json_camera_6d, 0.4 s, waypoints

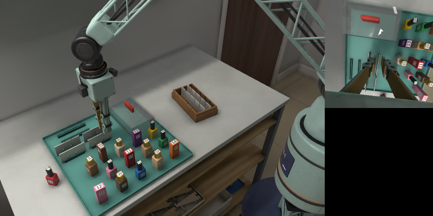R -219 65 1082, 2 77 64, 61 50 -61, 20. Base. Camera 827, -2 -77 -64
{"arm": {"position": [-0.219, 0.065, 1.082], "rotation": [0.791, -0.402, 0.461, 0.612, 0.498, -0.615], "gripper": 0.020}, "base": [0.000, 0.000, 0.000]}

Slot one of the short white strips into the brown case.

{"arm": {"position": [-0.218, 0.085, 1.098], "rotation": [0.791, -0.407, 0.457, 0.612, 0.502, -0.612], "gripper": 0.000}, "base": [0.000, 0.000, -0.001]}
